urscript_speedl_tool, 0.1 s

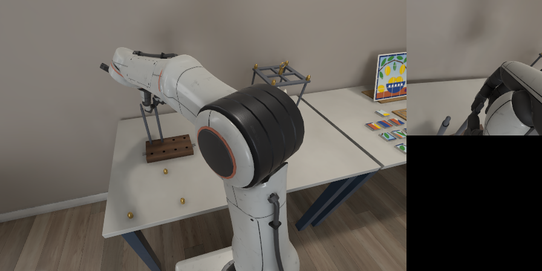R -201 443 649, -17 98 14, 44 -5 89, 0, tips 24 51 154, 26 78 156, 9 61 97, -14 57 87, -30 57 78. Base. Head -14 43. Camera 1496, 0 68 73, 100 0 0

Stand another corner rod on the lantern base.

speedl(in_tool([-0.068, -0.010, -0.088, -0.04, -0.02, 0.17]), a=5)
rq_move(255)
set_thumb([0.000, 0.000, 0.000])
set_index([0.000, 0.000, 0.000])
set_middle([0.001, -0.003, -0.013])
set_ring([-0.009, -0.001, -0.011])
set_little([0.000, 0.000, 0.000])
set_base([0.000, 0.000, 0.00])
set_head([0.00, 0.00])
